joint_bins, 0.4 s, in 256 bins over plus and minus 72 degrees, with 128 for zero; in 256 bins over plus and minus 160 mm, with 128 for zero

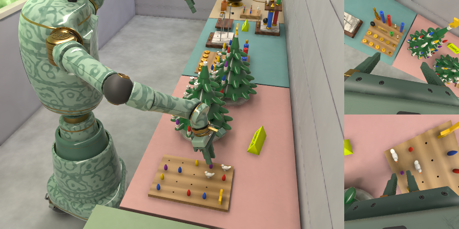R joints 95 53 -116 74 95 -58 74, 593 -443 63, 28 -14 -95, -47 -88 -1, 26. L joints 133 50 -108 95 118 -87 67, 599 278 404, 50 -4 -87, -6 -100 1, 110. Torso joints 288. Base. Camera 399 -1304 901, 5 81 -59, 100 -6 -1

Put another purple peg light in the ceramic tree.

126 125 124 124 129 134 126 54 128 128 128 128 128 128 128 255 128 128 128 128
